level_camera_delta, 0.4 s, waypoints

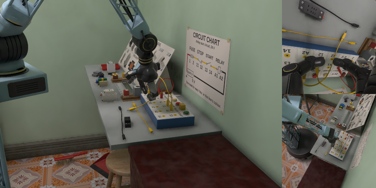R 28 459 1266, 5 95 30, -44 -25 86, 19, tips 0 -23 158, 30 125 156, 0 20 160, -30 125 156. Camera 565, 0 34 94, 100 0 0

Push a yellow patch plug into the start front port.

R454517537498523546501t500500499i500500500m500500500r500501499
